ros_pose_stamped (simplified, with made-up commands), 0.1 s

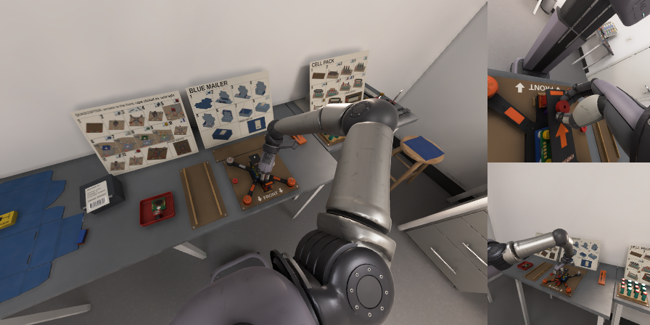R 402 -245 73, 1 0 -100, -70 71 -1, 18, tips 11 23 104, 21 54 105, 5 54 106, -9 36 47. Base. Head -22 55. Camera 119 -30 664, 53 -21 -82, -38 -93 0
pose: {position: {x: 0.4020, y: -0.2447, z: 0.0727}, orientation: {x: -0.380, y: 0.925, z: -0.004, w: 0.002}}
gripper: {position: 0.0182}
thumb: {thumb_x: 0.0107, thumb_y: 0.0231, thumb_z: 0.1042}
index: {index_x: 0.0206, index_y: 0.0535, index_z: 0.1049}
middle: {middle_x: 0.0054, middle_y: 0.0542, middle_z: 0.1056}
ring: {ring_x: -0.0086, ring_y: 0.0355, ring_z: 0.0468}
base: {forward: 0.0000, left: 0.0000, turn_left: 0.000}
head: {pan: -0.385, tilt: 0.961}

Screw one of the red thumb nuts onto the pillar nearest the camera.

pose: {position: {x: 0.4020, y: -0.2439, z: 0.0739}, orientation: {x: -0.045, y: 0.999, z: -0.002, w: -0.001}}
gripper: {position: 0.0036}
thumb: {thumb_x: 0.0125, thumb_y: 0.0362, thumb_z: 0.1003}
index: {index_x: 0.0193, index_y: 0.0476, index_z: 0.1031}
middle: {middle_x: 0.0051, middle_y: 0.0470, middle_z: 0.1030}
ring: {ring_x: -0.0086, ring_y: 0.0356, ring_z: 0.0467}
base: {forward: -0.0001, left: 0.0000, turn_left: 0.000}
